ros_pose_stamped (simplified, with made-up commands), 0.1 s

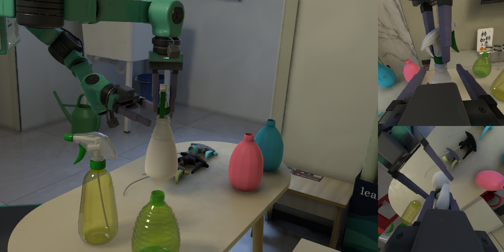R 512 -269 241, 0 0 -100, 100 -5 0, 30. L 499 -256 208, 67 -72 -17, -73 -68 0, 80. Camera 325 -1291 533, 23 92 -31, 97 -22 6
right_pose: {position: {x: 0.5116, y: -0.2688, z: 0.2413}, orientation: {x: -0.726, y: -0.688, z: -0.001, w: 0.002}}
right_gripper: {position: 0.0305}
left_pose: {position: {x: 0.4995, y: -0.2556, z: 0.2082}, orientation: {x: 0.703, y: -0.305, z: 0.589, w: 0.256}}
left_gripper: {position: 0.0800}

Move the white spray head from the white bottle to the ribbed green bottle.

right_pose: {position: {x: 0.5134, y: -0.2717, z: 0.2394}, orientation: {x: -0.726, y: -0.688, z: -0.001, w: 0.002}}
right_gripper: {position: 0.0015}
left_pose: {position: {x: 0.4712, y: -0.2189, z: 0.2213}, orientation: {x: 0.703, y: -0.302, z: 0.592, w: 0.253}}
